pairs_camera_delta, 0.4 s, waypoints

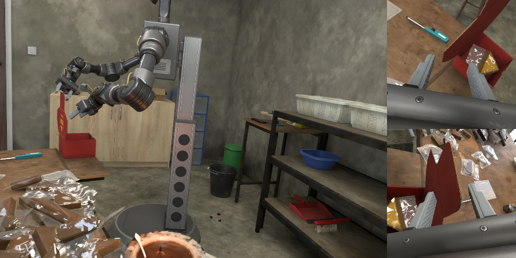R -700 -182 1604, 4 68 -73, -64 -55 -55, 54. L -561 -64 1444, -78 47 40, 38 -14 91, 55. Base. Camera 522, 10 -98 -19

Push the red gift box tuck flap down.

R: position x=+7 y=+19 z=-16 rotation rx=-3.6 ry=-1.7 rz=+6.4 grip=-13 | L: position x=+0 y=+0 z=+0 | base forward=+0 left=+0 turn_left=+0.0
